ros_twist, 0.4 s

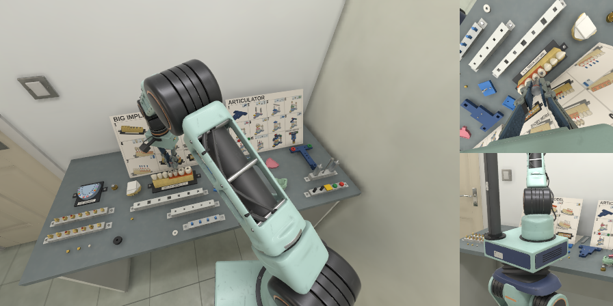R 498 369 132, -1 0 -100, 26 97 0, 16. Base. Camera -1 133 741, 67 -2 -74, -3 -100 0

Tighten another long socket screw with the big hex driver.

twist: {linear: {x: -0.003, y: -0.002, z: 0.000}, angular: {x: -0.02, y: -0.01, z: -1.91}}
gripper: {position: 0.000}
cmd_vel: {linear: {x: 0.000, y: 0.000}, angular: {z: 0.000}}
